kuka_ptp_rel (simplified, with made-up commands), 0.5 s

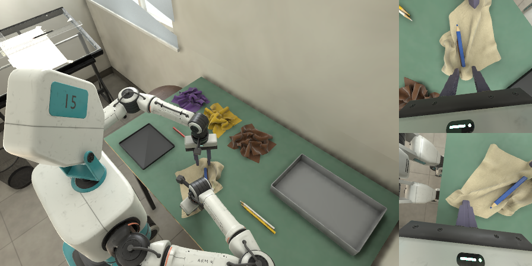R joints 90 55 -102 134 -96 67 -11, 317 -130 16, 0 25 -97, 100 1 0, 0. L joints 96 7 -97 78 97 -85 -59, 477 -18 68, 0 0 -100, -77 64 0, 40. Torso joints 273. Base. Camera 82 -532 1025, 40 52 -76, 74 -67 -7

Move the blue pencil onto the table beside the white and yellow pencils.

R: PTP_REL {A1 2.30, A2 0.48, A3 2.55, A4 0.29, A5 3.99, A6 2.00, A7 3.06}
R: GRIP(15.0)
L: PTP_REL {A1 -0.73, A2 3.82, A3 -0.73, A4 3.88, A5 -1.09, A6 1.04, A7 7.73}
L: GRIP(3.4)
